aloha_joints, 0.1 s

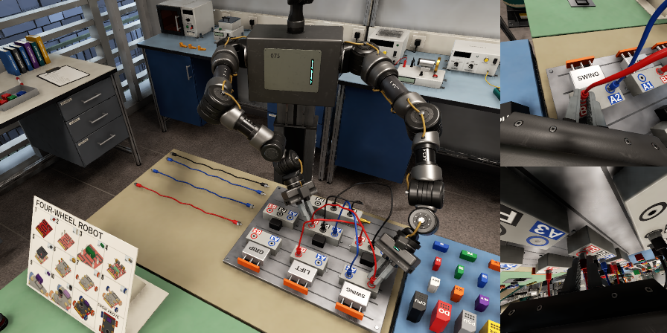R joints 87 -4 -123 86 -23 -33 -53, 571 135 74, 53 49 -69, -68 73 -1, 12. L joints 79 33 -115 43 -14 32 -100, 763 333 76, 50 -51 -70, -72 -69 -1, 12. Torso joints 814. Base. Camera 1378 153 940, -75 -21 -62, -23 97 -4
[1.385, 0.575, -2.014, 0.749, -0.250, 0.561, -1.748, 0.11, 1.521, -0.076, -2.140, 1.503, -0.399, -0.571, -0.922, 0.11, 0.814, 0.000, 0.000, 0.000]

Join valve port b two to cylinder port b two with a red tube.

[1.326, 0.480, -2.044, 0.552, -0.249, 0.659, -1.744, 0.00, 1.495, -0.096, -2.150, 1.430, -0.415, -0.496, -0.934, 0.00, 0.812, 0.000, 0.000, -0.001]
